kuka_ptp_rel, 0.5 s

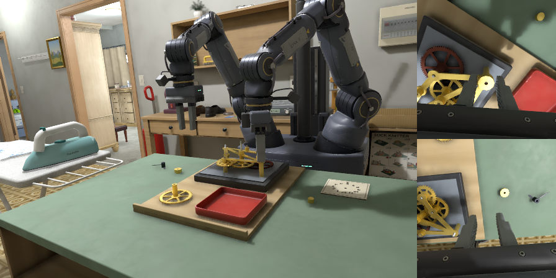R joints -5 18 1 94 -21 72 14, 455 -232 158, 0 0 -100, -1 -100 0, 30. L joints -47 45 -30 85 3 62 137, 482 16 92, 0 -1 -100, 90 43 0, 29. Torso joints 484. Base. Camera 1162 298 311, -82 -53 -22, -53 85 -8

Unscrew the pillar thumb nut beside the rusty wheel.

L: PTP_REL {A1 2.50, A2 -0.89, A3 4.07, A4 0.01, A5 -3.24, A6 0.02, A7 -13.81}
L: GRIP(34.1)
